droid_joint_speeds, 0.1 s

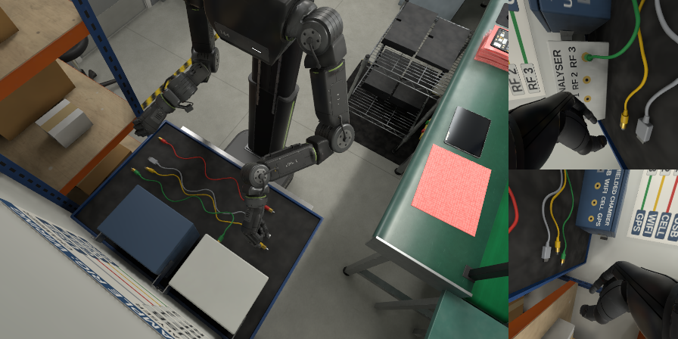R joints -1 -1 -27 124 -45 -76 -27, 472 -158 134, 35 -74 -57, 91 42 0, 13, tips 13 22 105, 13 57 106, 5 37 63, -8 34 56, -18 33 50. L joints 11 34 -23 105 -17 -74 6, 529 361 65, 10 73 -67, -99 13 0, 13, tips 13 -21 105, 13 -58 106, 6 -36 62, -9 -34 55, -18 -32 50. Torso joints 916. Base. Camera 718 435 958, -37 -23 -90, -57 82 3

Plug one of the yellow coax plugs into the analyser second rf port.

[0.00, 0.00, 0.00, 0.01, 0.00, -0.01, -0.01, 0.84, 0.000, 0.000, 0.000, 0.000, 0.000, 0.000, 0.000, 0.000, 0.000, 0.000, 0.000, 0.000, 0.000, 0.000, 0.000, 0.00, -0.28, 0.15, -0.16, -0.27, -0.07, -0.04, 0.84, 0.000, 0.000, 0.000, 0.000, 0.000, 0.000, 0.000, 0.000, 0.000, 0.000, 0.000, 0.000, 0.000, 0.000, 0.000, -0.003, 0.000, 0.000, 0.00]
